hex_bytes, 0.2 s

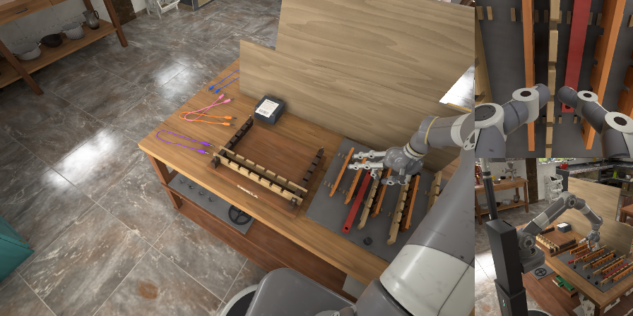R 567 782 475, -6 100 4, -83 -7 55, 8, tips 0 -16 176, 30 124 157, 0 15 178, -30 124 157. Base. Camera 872, 0 81 59, 100 0 0

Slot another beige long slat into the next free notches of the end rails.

7FE7FE812800800800F2D800800800800800800800800800800800800800800800
